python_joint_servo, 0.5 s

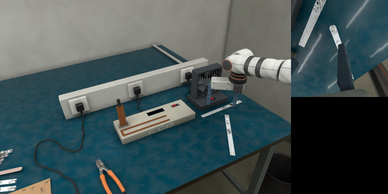R joints 0 68 62 71 -80 -132, 292 -601 88, 0 0 -100, -96 -27 0, 96. Torso joints 780. Camera 232 224 637, 44 -71 -55, -87 -48 -7
arm.servo_j([0.004, 1.194, 1.085, 1.234, -1.400, -2.300])
arm.gripper.move(0.096)
torso.move(0.780)

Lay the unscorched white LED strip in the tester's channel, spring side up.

arm.servo_j([-0.021, 1.217, 1.105, 1.262, -1.393, -2.286])
torso.move(0.732)
